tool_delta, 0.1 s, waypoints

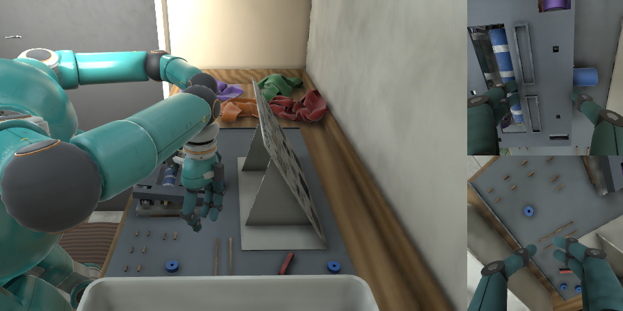R -61 473 595, 0 100 -1, 48 1 88, 25, tips 0 -22 145, 12 20 146, -12 20 146. L -109 537 882, -14 99 -2, 98 14 -13, 80, tips 0 49 146, 12 -50 147, -12 -47 147. Base. Camera 606, 0 49 87, 100 0 0

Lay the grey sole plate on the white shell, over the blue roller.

R500500500500500500499t500500500i500500500m500500500 L500500499501500498485t500487499i500512500m500508500 B500500500
